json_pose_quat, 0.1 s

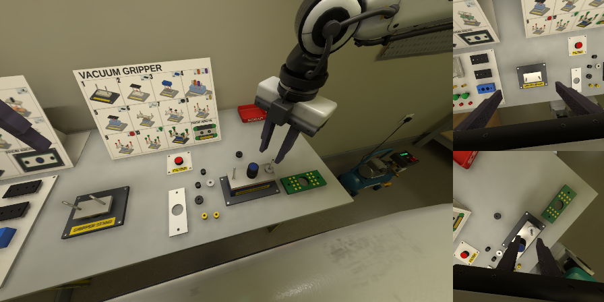R 349 -190 984, 0 1 -100, -88 -48 -1, 38. L 400 330 1084, 0 0 -100, 0 -100 0, 128. Base. Head -14 51. Camera 143 -19 1286, 61 -15 -78, -24 -97 0
{"right": {"position": [0.349, -0.190, 0.984], "rotation": [0.007, -0.860, 0.511, 0.002], "gripper": 0.038}, "left": {"position": [0.400, 0.330, 1.084], "rotation": [0.001, 1.000, 0.000, 0.000], "gripper": 0.128}, "base": [0.000, 0.000, 0.000], "head": [-0.247, 0.890]}

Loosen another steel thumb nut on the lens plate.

{"right": {"position": [0.346, -0.202, 0.957], "rotation": [-0.001, -0.829, 0.559, -0.001]}, "left": {"position": [0.401, 0.331, 1.083], "rotation": [0.000, 1.000, 0.000, 0.000]}, "head": [-0.247, 0.887]}
